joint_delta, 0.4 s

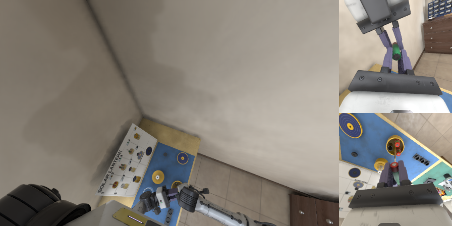R joints 14 34 -88 123 15 -88 -43, 138 -93 217, -1 1 -100, -76 -65 0, 17. L joints -37 -8 -15 76 122 -63 -7, 114 -58 202, 56 -81 17, -66 -56 -50, 17. Torso joints 688. Base. Camera 216 21 1013, 39 15 -91, 35 -94 0

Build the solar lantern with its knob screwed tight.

R500502500501500501499517 L500500500500500500500483
